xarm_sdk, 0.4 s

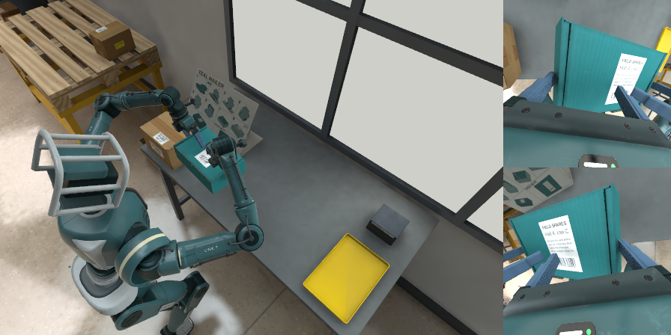R 457 -89 288, 17 37 -91, -1 -92 -38, 110. L 471 71 286, 10 -39 -91, -11 -92 38, 110. Base. Camera 7 -710 1234, 44 43 -79, 70 -71 -1
right.set_servo_cartesian([457.2, -88.7, 288.0, -157.3, -8.6, -4.1])
right.set_gripper_position(850)
left.set_servo_cartesian([470.8, 71.2, 285.7, 157.3, -7.4, -3.5])
left.set_gripper_position(850)
base.move(0.0, 0.0, 0.0)

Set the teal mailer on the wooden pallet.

right.set_servo_cartesian([456.0, -80.0, 289.0, -155.0, -8.8, -3.7])
left.set_servo_cartesian([468.2, 62.6, 287.4, 155.1, -7.6, -3.8])
base.move(-6.9, 53.9, 0.1)
